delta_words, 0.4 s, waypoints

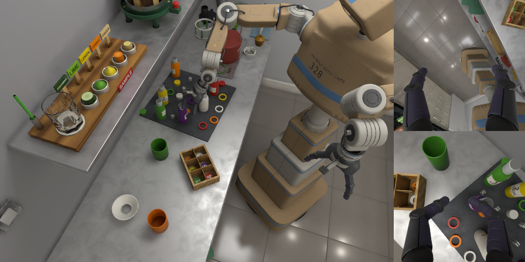R -66 1092 864, -47 86 -19, -38 -1 92, 39, tips 0 -28 146, 0 28 147. L 379 771 358, 0 100 0, -57 0 82, 126, tips 0 75 146, 0 -74 147. Base. Camera 1260, -1 83 56, 100 1 0

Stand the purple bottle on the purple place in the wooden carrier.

R left 21 down 5 away 64 ccw 1 open 1t500500499i500500500 L away 1 B500500500
